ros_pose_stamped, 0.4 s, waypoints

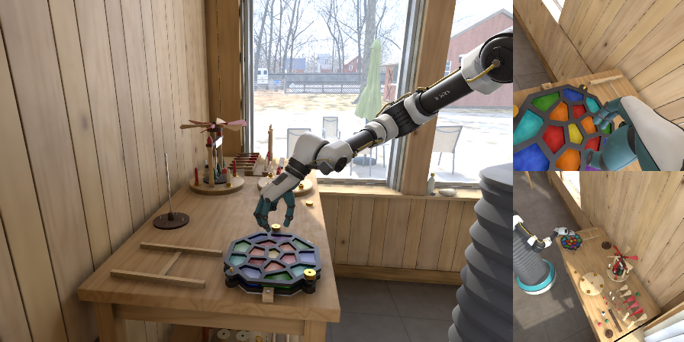R 390 -464 110, 0 0 -100, 100 -5 0, 40, tips 15 19 124, 24 74 125, 6 75 125, -10 40 66, -21 39 60. Base. Camera 749 222 489, -38 -88 -29, -92 40 0
pose: {position: {x: 0.3902, y: -0.4639, z: 0.1100}, orientation: {x: -0.726, y: -0.688, z: 0.001, w: 0.000}}
gripper: {position: 0.0403}
thumb: {thumb_x: 0.0152, thumb_y: 0.0191, thumb_z: 0.1243}
index: {index_x: 0.0238, index_y: 0.0743, index_z: 0.1250}
middle: {middle_x: 0.0061, middle_y: 0.0746, middle_z: 0.1249}
ring: {ring_x: -0.0099, ring_y: 0.0402, ring_z: 0.0661}
little: {little_x: -0.0211, little_y: 0.0392, little_z: 0.0599}
base: {forward: 0.0000, left: 0.0000, turn_left: 0.000}

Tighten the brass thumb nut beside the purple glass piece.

pose: {position: {x: 0.3914, y: -0.4654, z: 0.1083}, orientation: {x: -0.726, y: -0.688, z: 0.002, w: 0.000}}
gripper: {position: 0.0400}
thumb: {thumb_x: 0.0153, thumb_y: 0.0186, thumb_z: 0.1244}
middle: {middle_x: 0.0060, middle_y: 0.0746, middle_z: 0.1249}
ring: {ring_x: -0.0100, ring_y: 0.0403, ring_z: 0.0658}
little: {little_x: -0.0217, little_y: 0.0390, little_z: 0.0592}
base: {forward: 0.0680, left: 0.0205, turn_left: -0.203}
